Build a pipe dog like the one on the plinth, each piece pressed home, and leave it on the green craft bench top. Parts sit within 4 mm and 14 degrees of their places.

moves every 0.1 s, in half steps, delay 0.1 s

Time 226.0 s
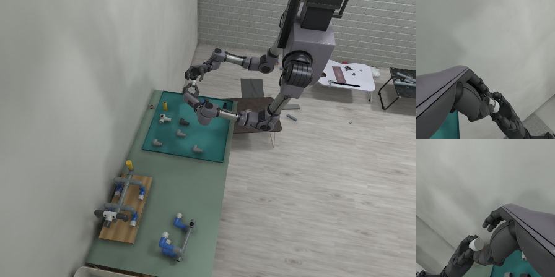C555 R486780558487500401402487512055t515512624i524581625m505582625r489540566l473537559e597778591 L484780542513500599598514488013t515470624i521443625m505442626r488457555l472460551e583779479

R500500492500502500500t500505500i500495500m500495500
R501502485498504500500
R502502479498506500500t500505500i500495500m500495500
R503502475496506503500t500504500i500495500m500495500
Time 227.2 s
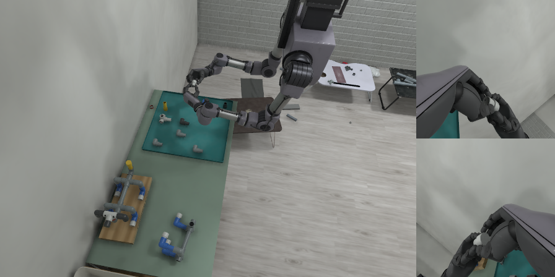C555 R486781552481497402403486519026t515525624i522565625m505566625r489540566l473537559e599779583 L484780542513500599598514488013t515470624i521443625m505442626r488457555l472460551e583779479

Rt500499500i500495500m500495500
Rt500505499i500498499m500498499l500501500
Rt501513497i500495498m500495497r500500498l500501498
Rt502521494i499493497m500493496r500500497l500500497
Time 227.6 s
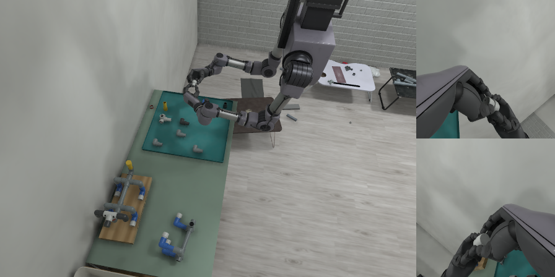C555 R486781552481497402403486519023t515525624i522563625m505563626r489540566l473537559e599779583 L484780542513500599598514487013t515471624i521443625m505443626r488457555l472460551e583779479

Rt502520494i499491497m500492496l500500497
Rt502520494i499490497m500490496r500500497l500500498
Rr500500497l500500498
Rl500500498
Rr500500497l500500498
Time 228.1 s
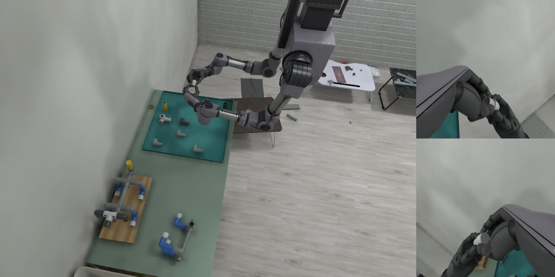C555 R486781552481497402403486519020t515528624i522563625m505563625r489540562l473538556e599779583 L484780542513500599598514488013t515471624i521443625m505443626r488457555l472460551e583779479

Lt501489497i499506497m500505497
Rr500501497l500501498 L500500502t500496499i500502499m500502499
Lt500501500i500499500m500499500
hold
Rr500501498l500501498 L500500498t500501500i500499500m500499500
